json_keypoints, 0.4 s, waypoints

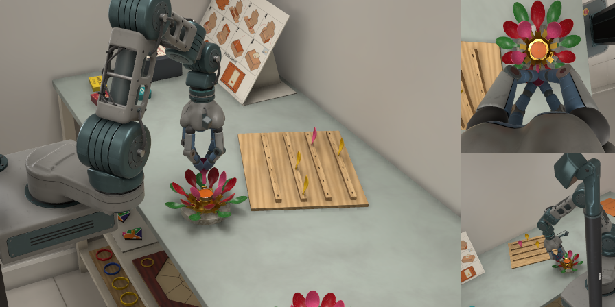R 408 -3 106, -7 -16 -98, -41 90 -12, 7, tips 0 -12 156, 14 0 156, 0 14 156, -14 0 156. Base. Camera -285 -1374 1085, 42 74 -53, 88 -48 1
{"arm": {"points": [416.9, 16.4, 223.9, 414.0, -15.1, 107.4, 402.9, 9.2, 104.2], "thumb": [0.0, -12.1, 156.0], "index": [13.6, 0.0, 155.5], "middle": [0.0, 13.8, 156.2], "ring": [-14.4, 0.0, 156.0]}, "base": [0.0, 0.0, 0.000]}

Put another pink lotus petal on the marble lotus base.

{"arm": {"points": [415.6, 11.0, 216.7, 411.5, -14.3, 99.0, 402.9, 3.7, 97.2], "thumb": [0.0, -10.2, 154.6], "index": [9.1, 0.0, 153.4], "middle": [0.0, 8.3, 153.7], "ring": [-8.8, 0.0, 153.5]}, "base": [0.1, 0.0, 0.000]}
